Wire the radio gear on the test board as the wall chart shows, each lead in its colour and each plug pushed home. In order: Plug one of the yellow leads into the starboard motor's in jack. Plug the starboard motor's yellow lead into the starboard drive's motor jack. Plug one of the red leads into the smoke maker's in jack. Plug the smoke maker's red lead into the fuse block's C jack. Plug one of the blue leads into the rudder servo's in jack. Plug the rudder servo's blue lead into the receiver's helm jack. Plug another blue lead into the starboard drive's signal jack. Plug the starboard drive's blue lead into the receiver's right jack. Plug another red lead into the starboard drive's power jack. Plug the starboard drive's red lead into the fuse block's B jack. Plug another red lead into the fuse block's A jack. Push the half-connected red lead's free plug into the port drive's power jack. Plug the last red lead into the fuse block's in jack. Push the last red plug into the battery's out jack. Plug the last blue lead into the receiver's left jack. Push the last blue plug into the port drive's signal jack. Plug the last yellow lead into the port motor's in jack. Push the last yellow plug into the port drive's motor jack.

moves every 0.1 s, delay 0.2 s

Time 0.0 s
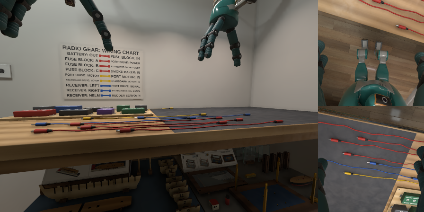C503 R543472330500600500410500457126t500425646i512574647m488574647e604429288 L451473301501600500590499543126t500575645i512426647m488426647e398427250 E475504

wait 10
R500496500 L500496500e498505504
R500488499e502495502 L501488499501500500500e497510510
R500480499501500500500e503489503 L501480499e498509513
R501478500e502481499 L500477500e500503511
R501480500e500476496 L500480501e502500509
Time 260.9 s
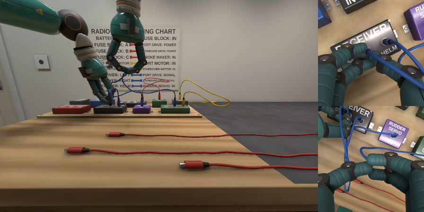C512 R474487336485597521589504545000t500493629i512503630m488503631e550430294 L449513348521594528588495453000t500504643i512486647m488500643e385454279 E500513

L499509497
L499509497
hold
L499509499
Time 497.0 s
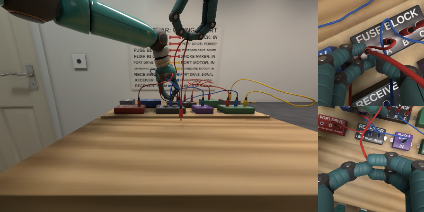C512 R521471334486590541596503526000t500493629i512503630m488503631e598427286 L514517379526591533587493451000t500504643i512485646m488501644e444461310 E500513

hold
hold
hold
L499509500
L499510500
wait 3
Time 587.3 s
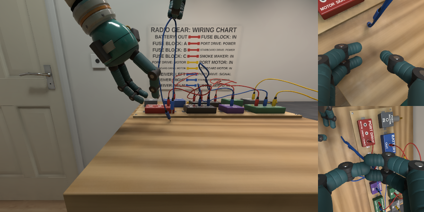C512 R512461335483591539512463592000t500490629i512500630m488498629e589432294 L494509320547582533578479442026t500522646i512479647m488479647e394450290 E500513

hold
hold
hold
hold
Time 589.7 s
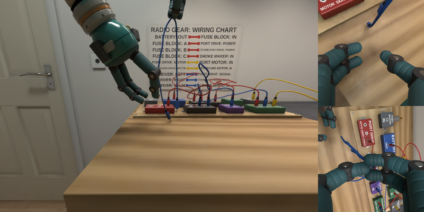C512 R512461335483591539512463592000t500490629i512500630m488498629e589432294 L494509320547582533578479442026t500522646i512479647m488479647e394450290 E500513

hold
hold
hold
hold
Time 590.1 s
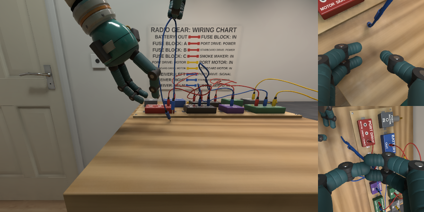C512 R512461335483591539512463592000t500490629i512500630m488498629e589432294 L494509320547582533578479442026t500522646i512479647m488479647e394450290 E500513

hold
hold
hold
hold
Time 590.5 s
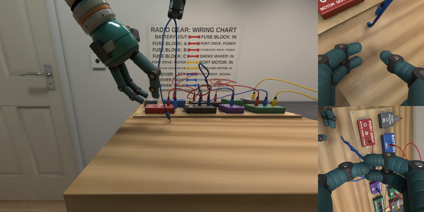C512 R512461335483591539512463592000t500490629i512500630m488498629e589432294 L494509320547582533578479442026t500522646i512479647m488479647e394450290 E500513

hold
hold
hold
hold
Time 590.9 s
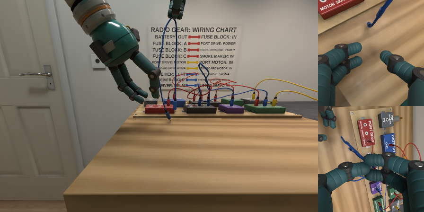C512 R512461335483591539512463592000t500490629i512500630m488498629e589432294 L494509320547582533578479442026t500522646i512479647m488479647e394450290 E500513

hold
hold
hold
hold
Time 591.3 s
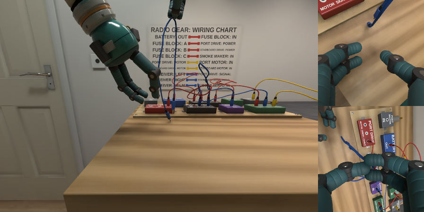C512 R512461335483591539512463592000t500490629i512500630m488498629e589432294 L494509320547582533578479442026t500522646i512479647m488479647e394450290 E500513

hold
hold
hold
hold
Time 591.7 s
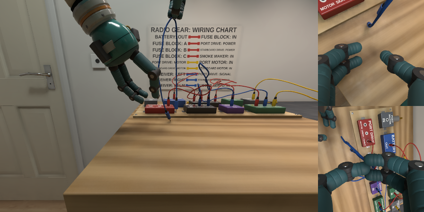C512 R512461335483591539512463592000t500490629i512500630m488498629e589432294 L494509320547582533578479442026t500522646i512479647m488479647e394450290 E500513

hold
R500498500 L510509501502493497500
R500497500 L520518503504487495500
R500497500 L523519505505485494500
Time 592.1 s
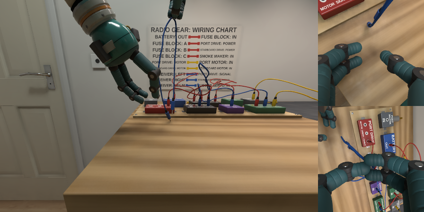C512 R512461335483591539512463592000t500490629i512500630m488498629e589432294 L494509321547582535579479443026t500522646i512479647m488479647e394450290 E500513

L520516506505486495500
R500498500 L515512509504492497500
L510509513e510506507
L506507515
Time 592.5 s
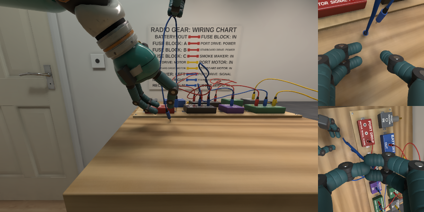C512 R512460335483591538512463592000t500490629i512500630m488498629e589432294 L502516323544576548587476457026t500522646i512479647m488479647e403459298 E500513

L505505515
L502504510
hold
hold
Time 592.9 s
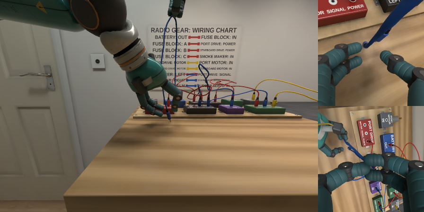C512 R511459330483591538512463592000t500490629i512500630m488498629e588430289 L505519325544575550588476459026t500522646i512479647m488479647e407460296 E500513

hold
hold
hold
hold
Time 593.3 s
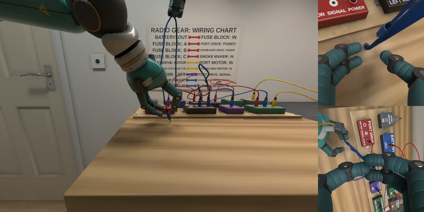C512 R511459330483591539512463592000t500490629i512500630m488498629e588430289 L505519325544575550588476458026t500522646i512479647m488479647e407460296 E500513

hold
hold
hold
hold
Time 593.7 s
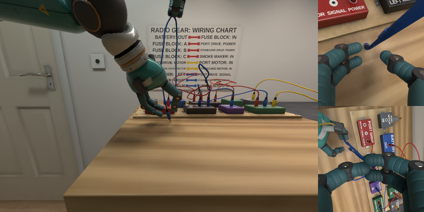C512 R511459330483591539512463592000t500490629i512500630m488498629e588430289 L505519325544575550588476458026t500522646i512479647m488479647e407460296 E500513

hold
hold
hold
hold
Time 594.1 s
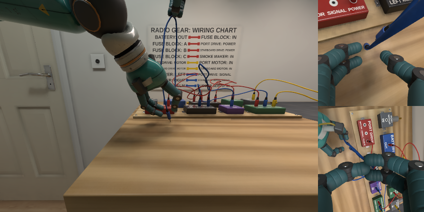C512 R511459330483591539512463592000t500490629i512500630m488498629e588430289 L505519325544575550588476458026t500522646i512479647m488479647e407460296 E500513

hold
hold
hold
L501503503
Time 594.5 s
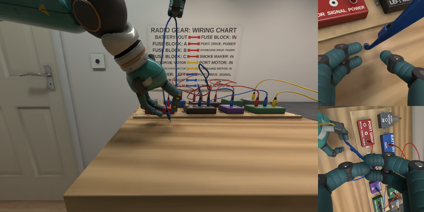C512 R511459330483591539512463592000t500490629i512500630m488498629e588430289 L505519325544575550588476458026t500522646i512479647m488479647e407460296 E500513

L502506505501499500500
L502508505
L502508505
L502507504
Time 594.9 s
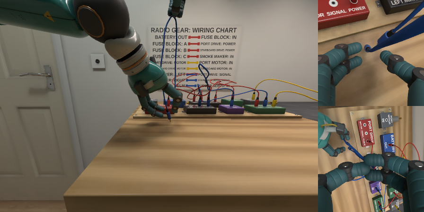C512 R511459330483591539512463592000t500490629i512500630m488498629e588430289 L506521326543574551588477459026t500522646i512479647m488479647e407462296 E500513

L502506502
L501504501
hold
hold
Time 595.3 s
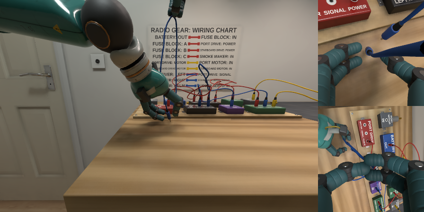C512 R511459330483591539512463592000t500490629i512500630m488498629e588430289 L506524328543574551588477459026t500522646i512479647m488479647e408464297 E500513

Lt500495500i500504500m500505500
Li500505500
Lt500495500i500505500m500505500
Lt500495500i500505500m500506500
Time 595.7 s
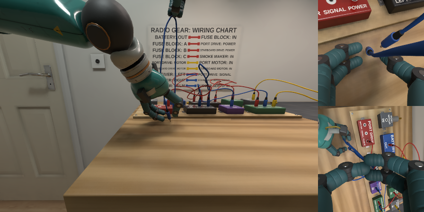C512 R511459330483591539512463592000t500490629i512500630m488498629e588430289 L506524328543574551588477459022t500520646i512480647m488481647e408464297 E500513

Lt500495500i500505500m500505500
Lt500495500i500505500m500506500
Lt500495500i500505500m500506500
Lt500495500i500505500m500506500
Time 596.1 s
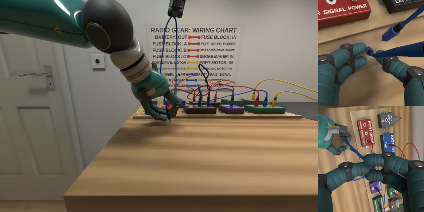C512 R511459330483591539512463592000t500490629i512500630m488498629e588430289 L506524328543574551588477459010t500514646i512486647m488487647e408464297 E500513

Lt500499500i500501500m500506500
Lt500497499i500503499m500502499
Lt500494496i500506497m500503497
Lt500489495i500509496m500505496
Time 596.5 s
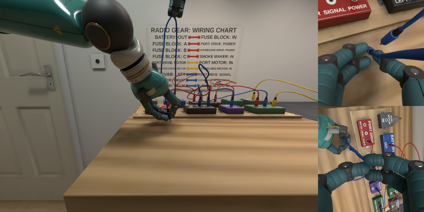C512 R511459330483591539512463592000t500490629i512500630m488498629e588430289 L506524328543574551588477459003t500511646i512488647m488493647e408464297 E500513

Li500509496
Li500510496
Lt500493497i500511496
hold
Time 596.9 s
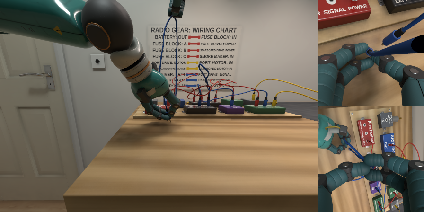C512 R511459330483591539512463592000t500490629i512500630m488498629e588430289 L506524328543574551588477459000t500508644i512488647m488497644e408464297 E500513

hold
hold
hold
hold
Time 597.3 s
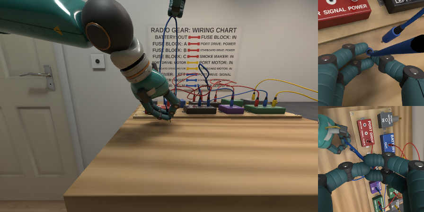C512 R511459330483591539512463592000t500490629i512500630m488498629e588430289 L506524328543574551588477459000t500508644i512488647m488498644e408464297 E500513

hold
hold
hold
hold
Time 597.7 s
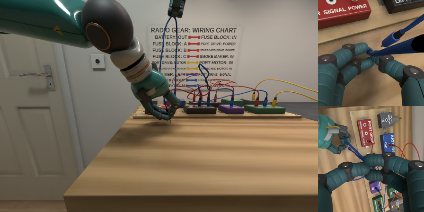C512 R511459330483591539512463592000t500490629i512500630m488498629e588430289 L506524328543574551588477459000t500508644i512488647m488498644e408464297 E500513

R511494497499506503500 L500486500i500512495
R522487495498511505500 L500472500
R526481493498513505500 L501466500499501502500e502472497
R525478492498513505500 L501467500497502504500e505470497
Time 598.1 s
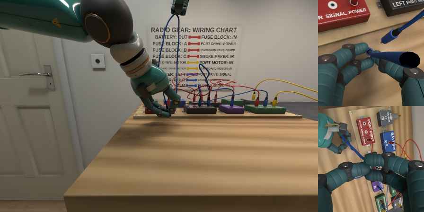C512 R515457329483591539519464592000t500490629i512500630m488498629e590430288 L506520328543574551588477459000t500508644i512488647m488498644e408463297 E500513

R522476493498513505500 L501467501497502505500e504470496
R519474493498514505500 L501466502497502505500e505473496
R518475492498514505500 L501467502497501504500
R517479492498513505500 L502470502497501504500
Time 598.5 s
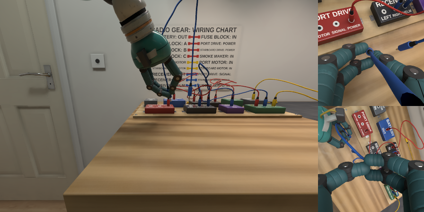C513 R526448331483590539539469587000t500490629i512500630m488498629e598429287 L507506333540578547588480458000t500508644i512488647m488498644e410452300 E500513

R518482495498513505500 L506474506497501505500
R519488499498513506500 L511480511497502505500
R522496504498513506500 L516488516497502504500
R524503507498513505500 L519494521497502504500
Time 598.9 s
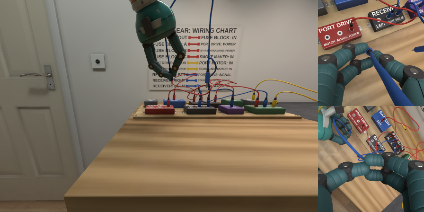C512 R533439323484590540558476578000t500490629i512500630m488498629e601425278 L509493330536583543589484457000t500508644i512488647m488498644e413442294 E500513

R524507508498514505500 L522498523497501504500t500494498i500513495
R522510508498514505500 L523500524497501504500
R518514506498513505500 L521502523498501504500
R513518503498512505500 L518505520498501504500
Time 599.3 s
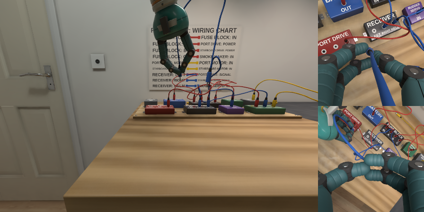C512 R543440326485590540575484565000t500490629i512500630m488498629e607427274 L517491339532587537588487455000t500508645i512489647m488498644e425441298 E500513

R506525497498513506500 L513513515498502504500
R499531492498513506500e513509491 L508521510498502504500
R495535487498513505500e511507491 L504527505497501504500e512510504
R494536484498513505500 L502530499497501504500
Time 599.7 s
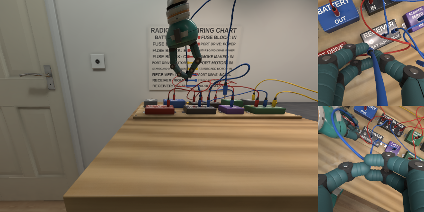C512 R548449326485590540587493549000t500490629i512500630m488498629e613431271 L524495347527591533588491453000t500509645i512489647m488498644e438444301 E500513

R496534483498513506500 L502528493
R498530484497512506500 L502527490t500490495i500509496m500502499
R499517491498507504500 L501515493500500500500
R500506497 L500505497
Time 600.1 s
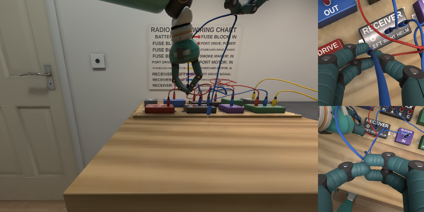C512 R546465324486590540595501530000t500490629i512500630m488498629e618435273 L526508350523593530588493453000t500509645i512489647m488498644e443450307 E500513

hold
hold
hold
hold
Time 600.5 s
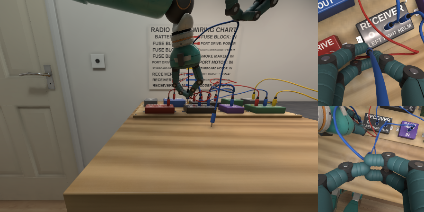C512 R546468323485590540596504527000t500490629i512499630m488498629e620437271 L526511349523593530588493452000t500508644i512488647m488498643e442451307 E500513

hold
hold
hold
hold
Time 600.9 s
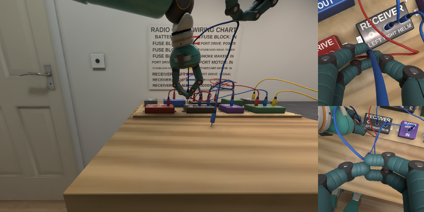C512 R546468323485591540596504527000t500490629i512499630m488498629e620437271 L526511349523593529588493452000t500508644i512488647m488498643e442451307 E500513

hold
L506502505
L511504510
L511505511501501501500
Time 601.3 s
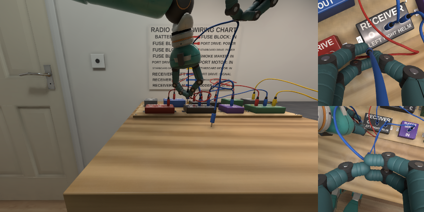C512 R546468323485591540596504527000t500490629i512499630m488498629e620437271 L526511350523593530588493453000t500507644i512488647m488498643e442451307 E500513

L509504510
L506504506
L503505503
L501505501
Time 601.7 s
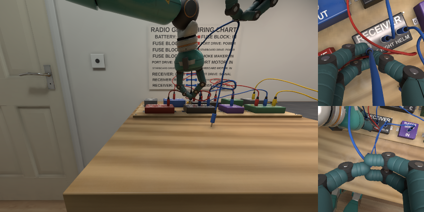C512 R546468323485591540596504527000t500490629i512499630m488498629e620437271 L531513354523593530587494452000t500507644i512488647m488498643e448453308 E500513

L500505501
L500505500
L500505500
L500505500
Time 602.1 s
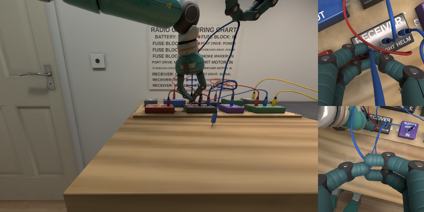C512 R546468323485591540596504527000t500490629i512499630m488498629e620437271 L531515355523593530587494452000t500507644i512488647m488498643e450455308 E500513

L500505500
hold
hold
hold
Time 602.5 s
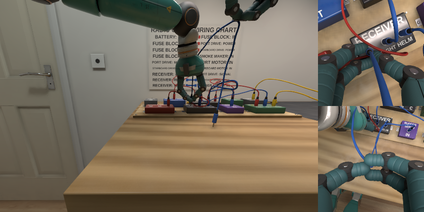C512 R546468323485591540596504527000t500490629i512499630m488498629e620437271 L531516355523592531587494452000t500507644i512488647m488498643e450456308 E500513

Lt500486493i500516494m500507497
L500502500t500478487i500522490m500513494
hold
L501501499
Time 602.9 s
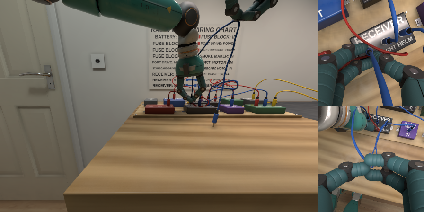C512 R546468323485591540596504527000t500490629i512499630m488498629e620437272 L531516355523592531587494452000t500507644i512488647m488499643e450456308 E500513

L501502499
L501504500
L500507500
L500509499
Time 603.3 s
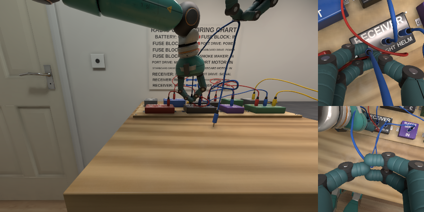C512 R546468323485591540596504527000t500490629i512499630m488498629e620437271 L531516355523592531587494452000t500506643i512488647m488501643e450456308 E500513

L500510499
L500511500
L500510500499500500500
hold
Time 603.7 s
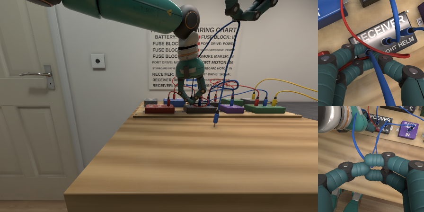C512 R546468323485590540596504527000t500490629i512499630m488498629e620437272 L531518355523592531587494452000t500505643i512488647m488501643e450456308 E500513

hold
R500500501
L500509499
L500509498
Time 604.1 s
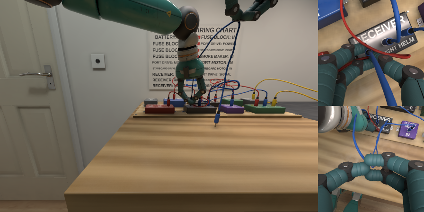C512 R546468323485591540596504527000t500490629i512499630m488498629e620437272 L532518355523592531587494452000t500505643i512488647m488501643e450457308 E500513

L499509497
L499509497
L500507497
hold
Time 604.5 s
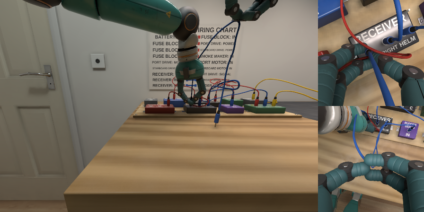C512 R546468323485591540596504527000t500490629i512499630m488498629e620437272 L531519355523592531587494452000t500505643i512487647m488501643e449457308 E500513

hold
L500507499
hold
L501506500
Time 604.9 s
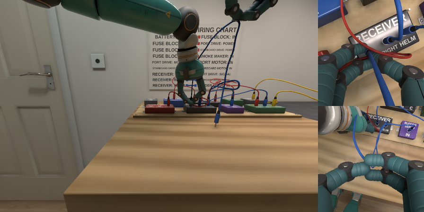C512 R546468323485591540596504527000t500490629i512499630m488498629e620437272 L531519354523592531587494452000t500505643i512487647m488501643e449457308 E500513

hold
hold
hold
hold
